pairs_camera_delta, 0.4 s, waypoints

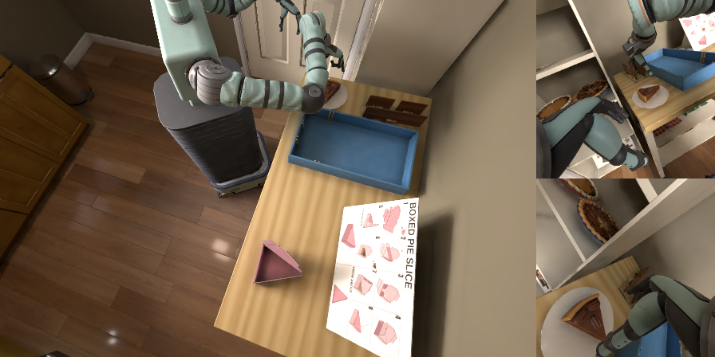R 257 -447 1024, 4 47 88, 98 14 -11, 59, tips 13 -9 104, 13 88 104, 5 37 63. L 93 -636 1080, -6 69 72, -96 -25 15, 61, tips 12 -3 104, 18 -76 105, 4 -76 105. Base. Camera 971, -6 -34 -94

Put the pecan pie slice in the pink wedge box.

R: position x=+15 y=+21 z=+49 rotation rx=+0.5 ry=+2.7 rz=+7.4 grip=-1 thumb thumb_x=+0 thumb_y=+1 thumb_z=+0 index index_x=+0 index_y=+0 index_z=+0 middle middle_x=+0 middle_y=-1 middle_z=+0 | L: position x=+0 y=+0 z=+0 grip=+1 thumb thumb_x=+0 thumb_y=+0 thumb_z=+0 index index_x=+0 index_y=+0 index_z=+0 middle middle_x=+0 middle_y=+0 middle_z=+0 | base forward=+0 left=+0 turn_left=+0.0
